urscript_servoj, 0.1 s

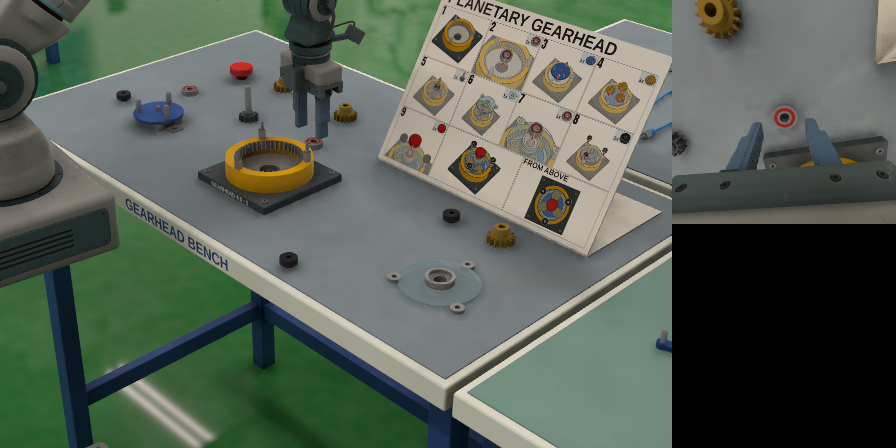R joints 4 45 8 98 -9 37 7, 599 17 41, 1 1 -100, 3 -100 0, 46. Torso joints 574. Base. Camera -394 -1373 843, 52 69 -50, 80 -60 1
servoj([0.0767, 0.7834, 0.1469, 1.7071, -0.1624, 0.6535, 0.1264])
rq_move(148)
set_torso([0.574])
set_base([0.000, 0.000, 0.0000])

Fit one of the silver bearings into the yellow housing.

servoj([0.0724, 0.8027, 0.1413, 1.6980, -0.1682, 0.6426, 0.1259])
set_base([0.000, 0.000, 0.0003])
